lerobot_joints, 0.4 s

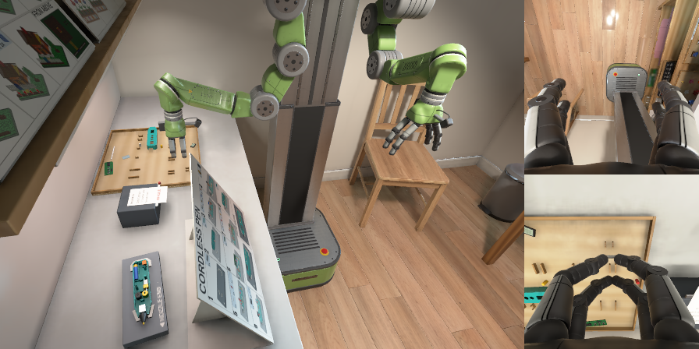R joints 95 -13 27 92 130 134 34, 49 -539 91, 0 -1 -100, 100 2 0, 7, tips 19 -12 145, 18 11 146, -18 6 146, -18 -5 146. L joints -5 -58 91 83 111 158 -154, 347 172 253, 0 0 -100, 0 -100 0, 126, tips 18 74 147, 18 -74 147, -18 -74 147, -18 74 147. Torso joints 824. Base. Camera 981 -468 734, -75 20 -63, 22 97 5
{"right_j1.pos": 95.5, "right_j2.pos": -13.0, "right_j3.pos": 26.8, "right_j4.pos": 92.5, "right_j5.pos": 130.3, "right_j6.pos": 134.4, "right_j7.pos": 33.6, "right_grip.pos": 6, "right_thumb_x.pos": 18.7, "right_thumb_y.pos": -12.0, "right_thumb_z.pos": 145.5, "right_index_x.pos": 18.4, "right_index_y.pos": 11.5, "right_index_z.pos": 145.8, "right_middle_x.pos": -18.4, "right_middle_y.pos": 6.4, "right_middle_z.pos": 146.0, "right_ring_x.pos": -18.4, "right_ring_y.pos": -5.4, "right_ring_z.pos": 146.0, "left_j1.pos": -5.4, "left_j2.pos": -58.4, "left_j3.pos": 91.5, "left_j4.pos": 83.4, "left_j5.pos": 111.0, "left_j6.pos": 158.3, "left_j7.pos": -153.7, "left_grip.pos": 100, "left_thumb_x.pos": 18.4, "left_thumb_y.pos": 74.0, "left_thumb_z.pos": 146.6, "left_index_x.pos": 18.4, "left_index_y.pos": -74.1, "left_index_z.pos": 146.5, "left_middle_x.pos": -18.4, "left_middle_y.pos": -74.1, "left_middle_z.pos": 146.5, "left_ring_x.pos": -18.4, "left_ring_y.pos": 74.1, "left_ring_z.pos": 146.5, "t1.pos": 824.1, "forward.pos": 0.0, "left.pos": 0.0, "turn_left.pos": 0.0}

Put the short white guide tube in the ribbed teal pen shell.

{"right_j1.pos": 83.1, "right_j2.pos": -8.6, "right_j3.pos": 32.1, "right_j4.pos": 88.4, "right_j5.pos": 121.4, "right_j6.pos": 146.4, "right_j7.pos": 34.7, "right_grip.pos": 0, "right_thumb_x.pos": 18.7, "right_thumb_y.pos": -7.1, "right_thumb_z.pos": 143.5, "right_index_x.pos": 18.4, "right_index_y.pos": 4.4, "right_index_z.pos": 143.4, "right_middle_x.pos": -18.4, "right_middle_y.pos": -2.3, "right_middle_z.pos": 142.1, "right_ring_x.pos": -18.4, "right_ring_y.pos": 3.3, "right_ring_z.pos": 142.2, "left_j1.pos": -5.3, "left_j2.pos": -58.4, "left_j3.pos": 91.5, "left_j4.pos": 83.4, "left_j5.pos": 111.0, "left_j6.pos": 158.3, "left_j7.pos": -153.7, "left_grip.pos": 100, "left_thumb_x.pos": 18.4, "left_thumb_y.pos": 74.0, "left_thumb_z.pos": 146.6, "left_index_x.pos": 18.4, "left_index_y.pos": -74.1, "left_index_z.pos": 146.5, "left_middle_x.pos": -18.4, "left_middle_y.pos": -74.1, "left_middle_z.pos": 146.5, "left_ring_x.pos": -18.4, "left_ring_y.pos": 74.1, "left_ring_z.pos": 146.5, "t1.pos": 824.1, "forward.pos": 0.1, "left.pos": 0.0, "turn_left.pos": 0.0}
